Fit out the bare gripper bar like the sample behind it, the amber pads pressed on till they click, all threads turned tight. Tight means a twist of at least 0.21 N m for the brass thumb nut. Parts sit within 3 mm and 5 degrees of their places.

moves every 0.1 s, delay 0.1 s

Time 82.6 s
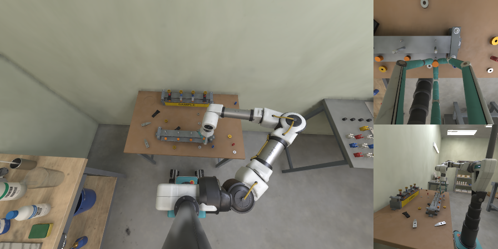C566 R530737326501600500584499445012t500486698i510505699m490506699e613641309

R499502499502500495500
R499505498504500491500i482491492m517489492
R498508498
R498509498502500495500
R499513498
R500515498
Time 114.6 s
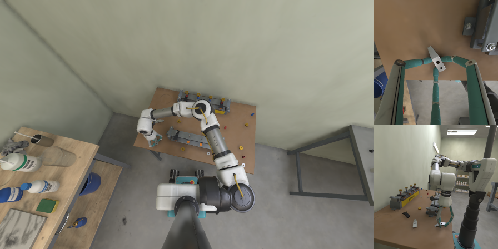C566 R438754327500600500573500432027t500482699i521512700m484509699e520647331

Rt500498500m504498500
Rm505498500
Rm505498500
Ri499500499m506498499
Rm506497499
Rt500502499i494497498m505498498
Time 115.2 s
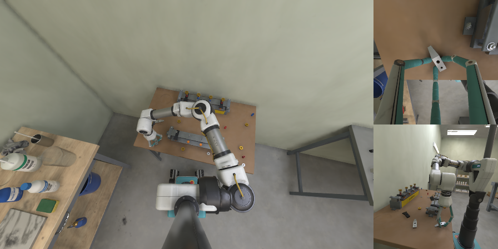C566 R438754327500600500573500432026t500481699i522512700m488506700e520647331

R500500500t500509497i486493496m512494495
Rt500514496i478488493m519490492
Rt500514496i477488492m521490491
R499498499500498500500i475486491m518496493
R499492499500492500500i477486492m516501495
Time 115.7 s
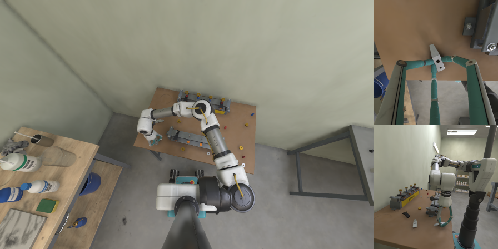C566 R438755327500600500573500432015t500489697i520512699m494497697e520647331

R500484499500484500500i478484492m517502495
R502474499500473500500i479483492m517503495
R506466500500464500500
R514461501500458500500m518504494
R524459501500455500500
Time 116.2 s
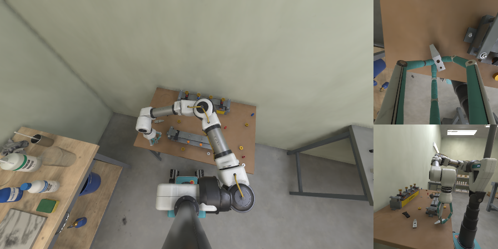C566 R439748327500600500589500454014t500490697i521511700m494498697e523644331

R532461501500454500500
R539465501500454500500e543482505
R543471502500454499500i474488491m516495493e545485504
R546476502500455499500e549489503
R548480502500455499500e549491501
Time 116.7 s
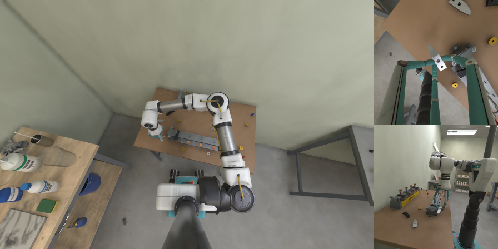C566 R452732328499600500598500519014t500490697i522510700m495499697e538636333

R549483503500454499500t500508497i478485491m517497493e552496500
R550486503500454499500e554498498
R551489503499454499500i480483492m518499494e553501496
R551492502499454499500e553500493
R550493502499454500500
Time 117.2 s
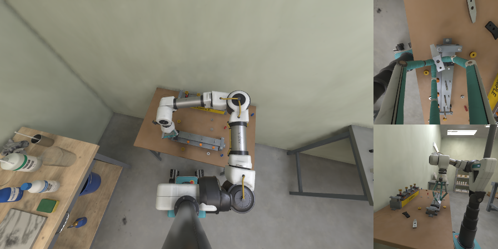C566 R473726330500600501565500576014t500490697i520512700m494497697e560634333

R550495502500454500500
R550496503500455499500
R549498502500457499500
R545500502500461499500i478484491m517500494
R538503501500468499500
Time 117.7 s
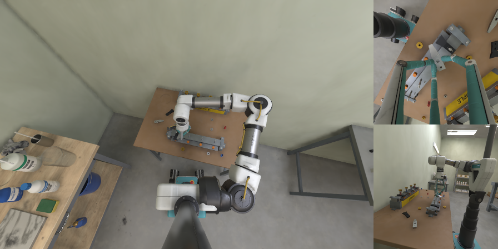C566 R495724331499600500505500600014t500490697i522510700m495497697e582635328

R529505501500476499500
R517504500500485499500
hold
Ri474489491m516496493
hold
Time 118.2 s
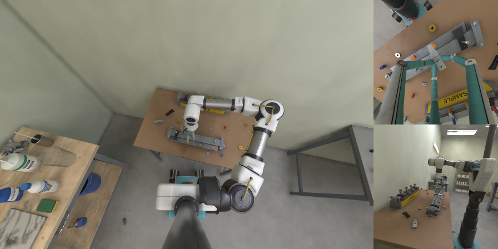C566 R506726332500600500472500596014t500490697i523509700m495498697e592638323

hold
R500501502500501506500i478485491m517498493e519504491
R502504505500501511500i480483491
R503506505500501511500
R502507502
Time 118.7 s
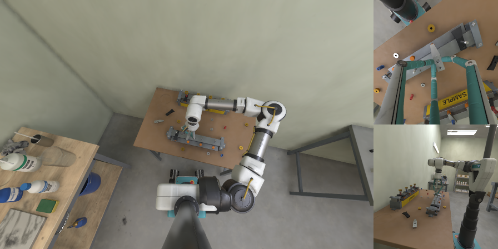C566 R506726332495600500472499596014t500490697i520511700m494497697e597639321

R499507500
R498507499
R498507499i479484491m517499494
R499507499
R499505499
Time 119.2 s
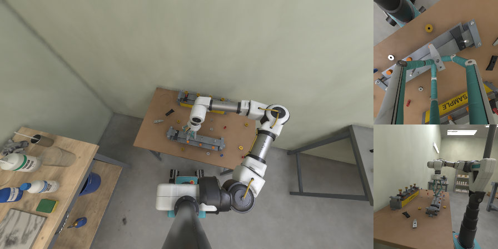C566 R506730333489599500473497596014t500489697i521510700m495497697e600642320

hold
hold
hold
R498501499i474490491m515497494
R498504499
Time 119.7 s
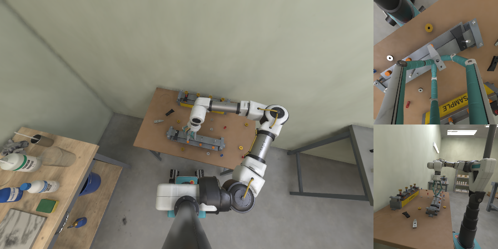C566 R506731333489599500473497596014t500490697i523509700m495497697e600643320

R498506499
R499506499i478485491m517498493
Ri479483491
hold
hold
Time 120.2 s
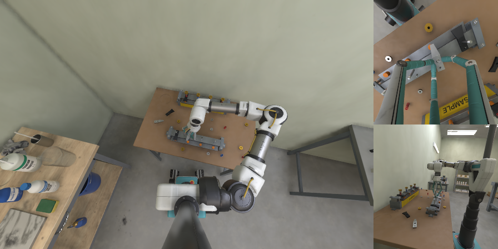C566 R506734333489599500472497596014t500489697i521511700m494496697e599644320

hold
R499498499i479484492m517499494
R499497500
R499498500
R498499499
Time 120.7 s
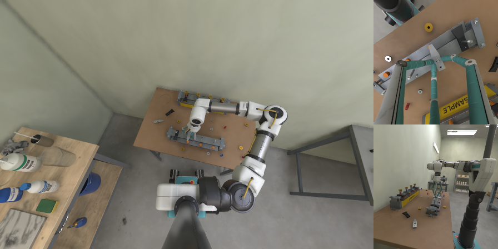C566 R506734333489599500473497596014t500489697i522509700m495497697e600644320

R498502499
R499503499
hold
hold
hold
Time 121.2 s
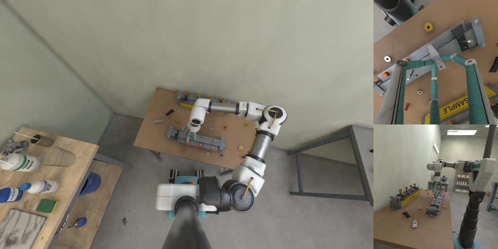C566 R506734333489599500473497596014t500490697i523509700m495497697e599645320

hold
R499507498
R499514499
R499520499
R499520499
R499516498
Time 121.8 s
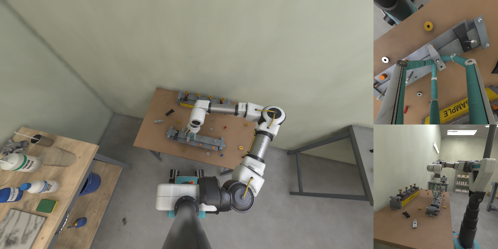C566 R506739333489599500473497596014t500490697i523509700m495497697e599647321

R499510499
Ri474490491m515497494
hold
hold
R499499499i476487491
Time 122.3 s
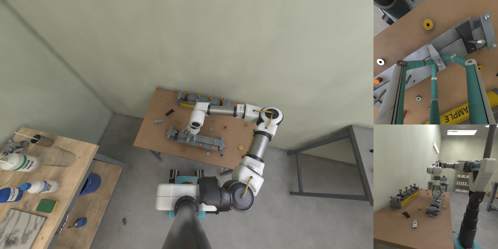C566 R506743333489599500472497596014t500490697i522510700m495497697e599650321

hold
hold
R499499499500497500500
R499499500500494500500
R499499500500494500500i477486491m516497493
hold
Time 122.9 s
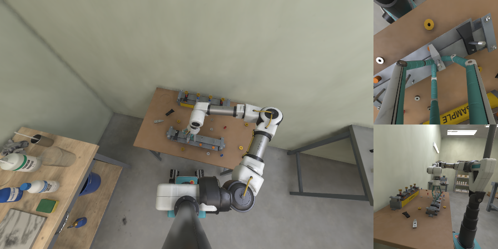C566 R506743333489599500469497595014t500490697i522510700m495497697e599650321

hold
hold
R499498499t500506498i483489494m512499496
Rt500502499i494496498m504500498
R499497499t500499500i501500500m499500500
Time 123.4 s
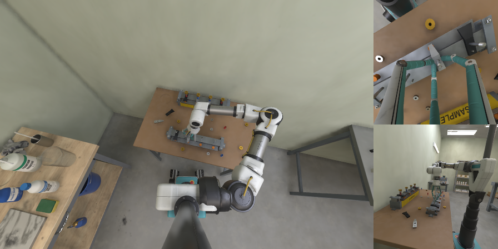C566 R506743333489599499467497594015t500489697i522510700m495497697e599650321

R499495499500500499500t500499500i501501500m499501500
R498488499501500494500t500498500i501501500m499501500e488485506
R495481500501501489500t500498500i501501500m498501500
R489470503501502490500t500494501i504503500m494505501
R483464507500503493500t500486502i507506499m483513502
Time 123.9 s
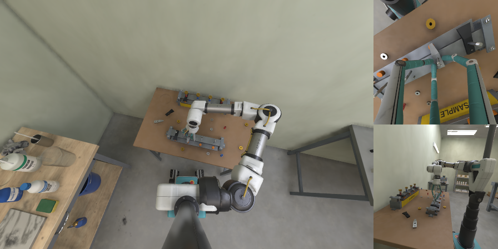C566 R505739334496600500467499594020t500486697i525512700m492498697e595646323

R471462514500503497500t500484502i508506499m482515502
R460466522500503499500t500488501i504504499m486512501
R449476528500503500500i500501500m494506501
R444485532500503500500i497499500
R442495533500504500500i496498500
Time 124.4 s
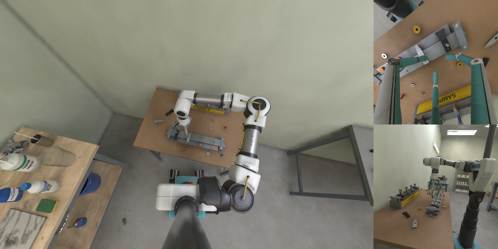C566 R492726342500600500471500596053t500468699i531518699m473515699e580639329

R442501533m500501500e444506513
R442507532501503501500t500499501e443509510
R442512532501504501500e442512507
R443517532
R444520532501504500500
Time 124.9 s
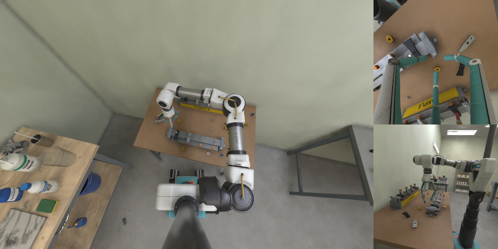C566 R468728356500600499476501597052t500467700i528516699m472516700e555641334

R446524530501503500500
R448528529501504500500
R453533526
R460536522502503501500
R471536516502502501500
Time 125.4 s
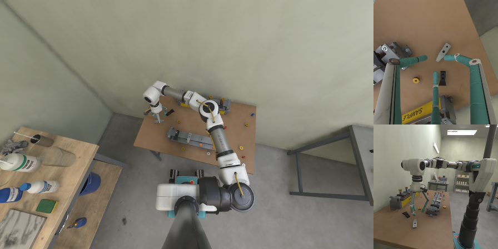C566 R447740369501600498481502598052t500467700i528516699m472516700e528652333

R482532510502502501500
R491521505
hold
hold
R500500498
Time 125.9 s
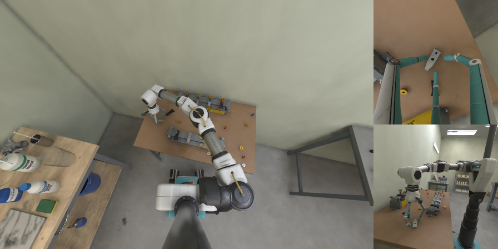C566 R441750373500600500483500599052t500467700i528516699m472516700e517660329

hold
hold
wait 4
R500506499
R500512499
R500513499
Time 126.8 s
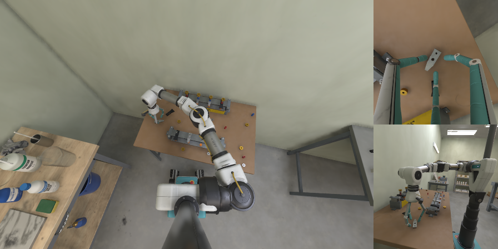C566 R441750373500600500483500599052t500467700i528516699m472516700e517661329

R499508499
hold
hold
hold
Rt500504500i498499500m502498500
